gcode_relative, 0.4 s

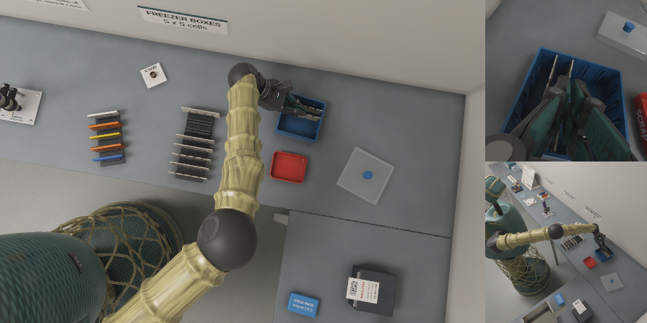R 948 21 861, 49 -61 -62, -78 -62 -1, 5. Camera 625 -121 1907, 8 10 -99, 82 -57 1

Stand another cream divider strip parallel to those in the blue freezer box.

G91 G1 X0.0 Y0.0 Z0.0 A0.0 B0.0 C0.0 S13.0
